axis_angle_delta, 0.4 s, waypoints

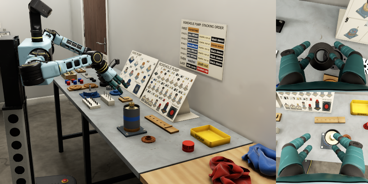R 476 -329 240, 60 22 -77, 34 -94 0, 57, tips 19 -36 131, 19 36 131, -19 36 131, -19 -36 131. L 480 587 100, 58 29 -76, 44 -90 -1, 59, tips 19 38 131, 19 -37 131, -19 -30 132, -19 29 133. Base. Camera 248 -1877 708, 20 93 -30, 98 -20 0

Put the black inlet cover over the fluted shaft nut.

right position: 0.0 0.0 0.0; rotation: 0.94 -0.17 0.30 0.1; gripper: 5.7; thumb: 0.0 0.0 0.0; index: 0.0 0.1 0.0; middle: 0.0 0.1 0.0; ring: 0.0 0.0 0.0
left position: -0.3 -12.1 2.0; rotation: -0.04 0.01 -1.00 15.3; gripper: 6.0; thumb: 0.0 0.0 0.0; index: 0.0 0.0 0.0; middle: 0.0 1.2 -0.2; ring: 0.0 -1.2 -0.2
base: 0.0 0.0 0.0
